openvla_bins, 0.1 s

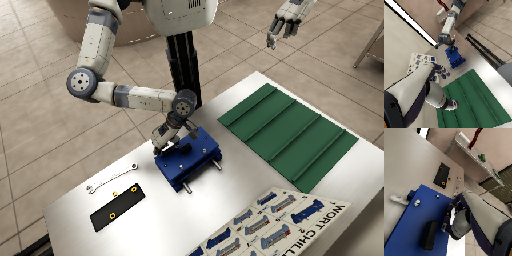R -88 88 760, 11 57 81, -90 41 -17, 6, tips 17 32 107, 18 60 109, 6 45 63, -10 41 57, -22 42 51. L 286 -289 653, 10 57 81, 77 -56 29, 70, tips 15 -5 125, 24 -89 125, 6 -89 125, -10 -40 66, -22 -40 59. Base. Camera 745, -10 -57 -82

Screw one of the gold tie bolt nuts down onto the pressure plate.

128 128 127 123 104 93 32 128 126 128 128 130 128 128 128 128 128 128 129 128 128 128 128 128 128 128 128 128 187 128 128 128 128 128 128 128 128 128 128 128 128 128 128 128 128 128 128
